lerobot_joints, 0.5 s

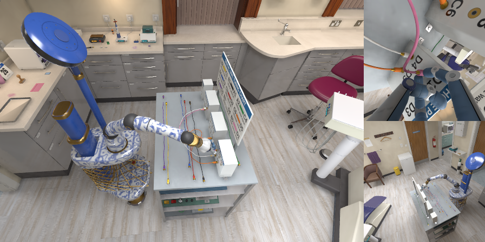R joints 35 40 17 63 18 38 -42, 753 -223 1012, 73 7 -68, 67 8 73, 16, tips 0 27 98, 9 1 142, -10 -8 141. Torso joints 410. Base. Camera 487 -797 1968, 6 65 -75, 100 -7 2
{"j1.pos": 34.6, "j2.pos": 39.6, "j3.pos": 17.3, "j4.pos": 62.6, "j5.pos": 18.0, "j6.pos": 38.4, "j7.pos": -41.5, "grip.pos": 12, "thumb_x.pos": 0.0, "thumb_y.pos": 27.0, "thumb_z.pos": 97.9, "index_x.pos": 8.7, "index_y.pos": 0.8, "index_z.pos": 141.5, "middle_x.pos": -10.3, "middle_y.pos": -7.8, "middle_z.pos": 140.7, "t1.pos": 410.4, "forward.pos": 0.0, "left.pos": 0.0, "turn_left.pos": 0.0}

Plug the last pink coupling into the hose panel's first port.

{"j1.pos": 33.1, "j2.pos": 33.9, "j3.pos": 12.8, "j4.pos": 65.3, "j5.pos": 15.8, "j6.pos": 41.0, "j7.pos": -34.2, "grip.pos": 10, "thumb_x.pos": 0.0, "thumb_y.pos": 28.0, "thumb_z.pos": 100.9, "index_x.pos": -2.7, "index_y.pos": -6.0, "index_z.pos": 133.7, "middle_x.pos": 5.0, "middle_y.pos": -8.7, "middle_z.pos": 132.8, "t1.pos": 410.3, "forward.pos": -0.5, "left.pos": 0.1, "turn_left.pos": 0.0}
